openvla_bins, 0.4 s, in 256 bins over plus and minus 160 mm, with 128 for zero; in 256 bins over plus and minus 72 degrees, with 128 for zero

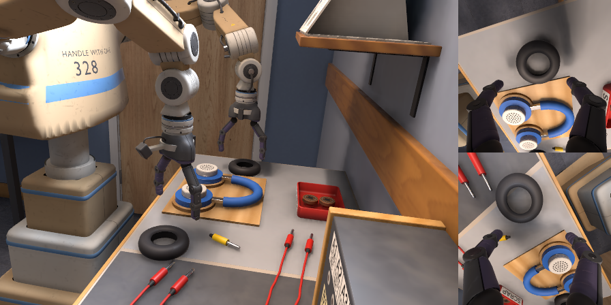R -108 97 746, -6 94 34, -68 -29 68, 110, tips 0 -64 146, 0 63 147. L 36 -5 1067, -7 94 34, 93 18 -32, 110, tips 0 64 146, 0 -63 147. Base. Camera 419, 6 -94 -34

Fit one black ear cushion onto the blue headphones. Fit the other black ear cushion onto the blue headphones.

119 150 95 132 74 108 222 128 128 128 128 128 128 137 132 138 129 113 123 222 128 128 128 128 128 128 128 128 128
